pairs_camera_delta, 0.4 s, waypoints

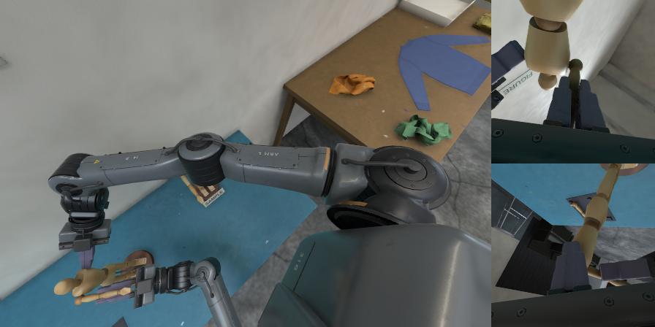R -446 278 476, -24 94 25, 85 7 52, 0. L -382 352 452, -87 -6 -48, 16 91 -39, 12. Base. Camera 809, 0 -41 -91

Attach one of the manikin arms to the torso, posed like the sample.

R: position x=+2 y=+9 z=-6 rotation rx=-0.5 ry=-0.3 rz=-0.6 | L: position x=+0 y=-8 z=+5 rotation rx=+0.0 ry=+1.7 rz=+4.2 grip=-12 | base forward=+0 left=+0 turn_left=+0.0
